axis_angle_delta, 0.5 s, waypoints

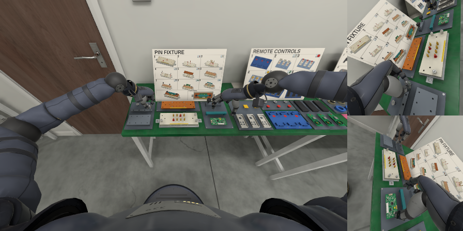R 498 -242 916, 0 0 -100, 56 83 0, 74, tips 15 2 125, 23 91 125, 7 91 125, -10 40 66, -22 39 59. L 549 129 890, 0 0 -100, -72 69 0, 1, tips 15 -34 124, 16 -56 125, 7 -45 63, -10 -43 56, -22 -42 51. Base. Head 0 52. Camera 125 0 1347, 62 0 -79, 0 -100 0

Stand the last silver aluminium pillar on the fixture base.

right position: 0.0 0.0 0.0; gripper: 7.4; thumb: 0.0 0.0 -0.1; index: -0.1 0.0 0.0; middle: 0.0 0.0 0.0; ring: 0.0 0.0 0.0; little: 0.0 0.0 0.0
left position: -1.8 -6.3 -2.2; rotation: -0.87 -0.27 -0.41 0.1; gripper: 0.0; thumb: 0.1 -0.9 -0.3; index: 0.2 0.9 -0.3; middle: 0.0 0.0 0.0; ring: 0.0 0.0 0.0; little: 0.0 0.0 0.0
base: 0.0 0.0 0.0
head: -0.1 0.0
